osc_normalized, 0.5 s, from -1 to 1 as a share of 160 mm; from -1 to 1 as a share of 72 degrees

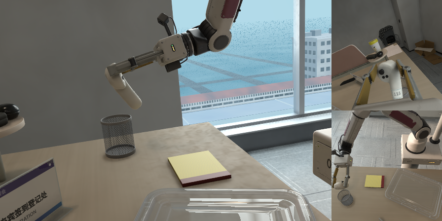R 435 -493 224, 98 2 -22, -2 -98 -20, 64. Camera 469 354 325, -17 -95 -25, -97 20 -10

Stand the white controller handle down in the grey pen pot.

[0.105, 0.003, -0.002, -0.131, -0.152, -0.081, 0.23]
